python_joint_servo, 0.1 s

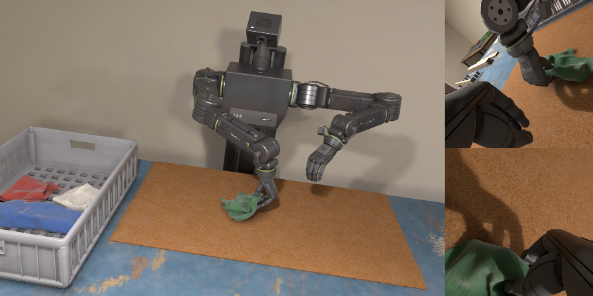R joints 90 -4 -101 51 102 -75 -36, 554 60 29, 0 -49 -87, -1 87 -49, 0, tips 12 29 105, 18 42 105, 1 42 106, -10 38 102, -24 40 92. L joints 113 72 -113 118 91 -43 7, 499 228 128, 8 -7 -99, -77 63 -11, 5, tips 13 -30 105, 17 -47 106, 3 -48 105, -10 -48 103, -23 -50 92. Torso joints 619. Base. Camera 1864 26 807, -91 -7 -41, -12 99 10
right.servo_j([1.576, -0.073, -1.764, 0.895, 1.776, -1.312, -0.636])
right.gripper.move(0.000)
right.move_thumb(0.012, 0.029, 0.105)
right.move_index(0.018, 0.042, 0.105)
right.move_middle(0.001, 0.042, 0.106)
right.move_ring(-0.010, 0.038, 0.102)
right.move_little(-0.024, 0.040, 0.092)
left.servo_j([1.967, 1.248, -1.964, 2.054, 1.585, -0.750, 0.128])
left.gripper.move(0.005)
left.move_thumb(0.013, -0.030, 0.105)
left.move_index(0.017, -0.047, 0.106)
left.move_middle(0.003, -0.048, 0.105)
left.move_ring(-0.010, -0.048, 0.103)
left.move_little(-0.023, -0.050, 0.092)
torso.move(0.619)
base.move(0.000, 0.000, 0.000)

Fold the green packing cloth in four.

right.servo_j([1.573, -0.099, -1.768, 0.867, 1.767, -1.316, -0.637])
right.move_thumb(0.015, 0.056, 0.094)
right.move_index(0.016, 0.027, 0.098)
right.move_middle(0.004, 0.033, 0.101)
left.move_thumb(0.012, -0.030, 0.105)
